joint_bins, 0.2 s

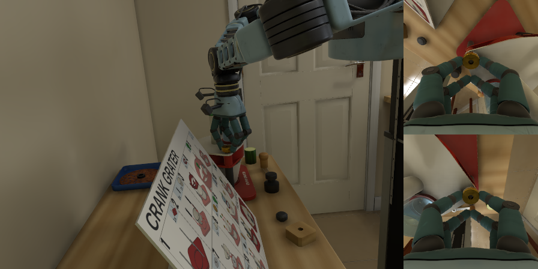R joints 91 43 -113 111 -98 69 -16, 420 -152 154, 0 0 -100, -8 -100 0, 24, tips 19 -20 131, 19 20 131, -19 5 126, -19 -7 127. L joints 77 21 -96 97 -104 80 30, 423 22 155, 0 0 -100, 68 -74 0, 23, tips 18 20 131, 19 -20 131, -19 -6 126, -19 6 126. Torso joints 809. Base. Camera 481 814 414, 2 -96 -27, -99 0 -10

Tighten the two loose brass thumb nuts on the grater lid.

125 123 132 122 129 130 218 19 128 128 128 128 128 128 128 128 128 128 128 128 133 133 122 133 132 124 38 20 128 128 128 128 128 128 128 128 128 128 128 128 128 128 128 128
